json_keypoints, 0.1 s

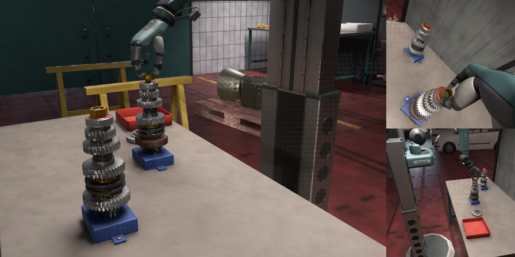R 516 0 1034, 0 0 -100, 100 -4 0, 14, tips 15 26 125, 15 67 126, 6 43 74. Base. Camera 983 873 1201, -54 -78 -31, -82 58 -2
{"arm": {"points": [515.6, -0.7, 1154.4, 498.7, 0.4, 1034.4, 532.6, -1.0, 1034.4], "thumb": [14.8, 26.4, 124.8], "index": [14.9, 67.3, 125.8], "middle": [6.3, 43.4, 74.3]}, "base": [0.0, 0.0, 0.000]}

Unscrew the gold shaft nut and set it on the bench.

{"arm": {"points": [515.7, -0.8, 1154.0, 505.8, 0.0, 1034.0, 525.8, -0.8, 1034.1], "thumb": [15.8, 37.6, 121.7], "index": [16.9, 55.1, 122.3], "middle": [6.3, 43.4, 71.7]}, "base": [0.1, 0.0, 0.000]}
